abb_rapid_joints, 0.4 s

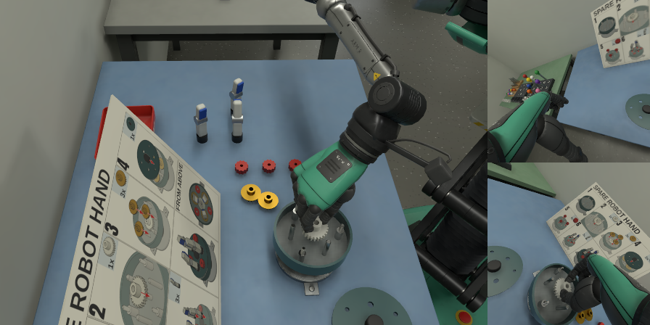R joints 105 55 -95 120 54 -78 79, 529 -164 113, 2 -1 -100, 99 -16 2, 5, tips 16 33 124, 15 61 125, 7 45 63, -10 43 56, -22 42 51. L joints 86 49 -51 112 60 -98 50, 543 178 241, 0 0 -100, -100 0 0, 96, tips 15 12 123, 21 -106 124, 4 -106 125, -12 -107 122, -28 -104 102. Torso joints 195. Base. Camera 849 8 686, -42 -46 -78, -75 66 2
T_ROB_R: MoveAbsJ [105.2,55.2,-95.4,120.2,54.0,-78.3,78.6], vmax, fine, tool0;
T_ROB_R: g_MoveTo 5.2;
T_ROB_R: Set_thumb [15.5,32.9,123.7];
T_ROB_R: Set_index [15.5,60.9,125.3];
T_ROB_R: Set_middle [6.8,45.2,62.8];
T_ROB_R: Set_ring [-9.8,42.9,55.7];
T_ROB_R: Set_little [-22.0,41.8,51.1];
T_ROB_L: MoveAbsJ [86.2,48.8,-50.9,111.9,59.5,-97.7,49.7], vmax, fine, tool0;
T_ROB_L: g_MoveTo 96.0;
T_ROB_L: Set_thumb [15.1,12.0,123.1];
T_ROB_L: Set_index [21.1,-105.7,124.2];
T_ROB_L: Set_middle [4.0,-106.2,125.3];
T_ROB_L: Set_ring [-12.5,-106.9,121.5];
T_ROB_L: Set_little [-28.1,-104.4,102.2];
Set_torso [195.3];
Set_base [0.0,0.0,0.0];

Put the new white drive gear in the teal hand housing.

T_ROB_R: MoveAbsJ [104.6,55.6,-95.6,120.5,52.8,-77.6,79.2], vmax, fine, tool0;
T_ROB_R: g_MoveTo 0.0;
T_ROB_R: Set_thumb [15.7,40.8,121.5];
T_ROB_R: Set_index [16.8,52.0,122.5];
T_ROB_R: Set_middle [6.8,45.3,62.8];
T_ROB_R: Set_ring [-9.9,42.6,55.9];
T_ROB_R: Set_little [-21.3,41.0,51.7];
